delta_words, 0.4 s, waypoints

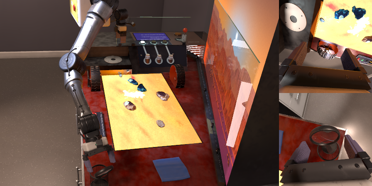R -108 842 844, 34 80 -50, -82 0 -57, 94. L -95 680 1917, 0 100 0, 36 0 -93, 94. Base. Camera 1757, 3 50 86, 100 -6 0

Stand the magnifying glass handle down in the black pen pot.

R left 29 up 95 away 34 tipaway 3 cw 6 tipleft 1 L left 1 B500500500
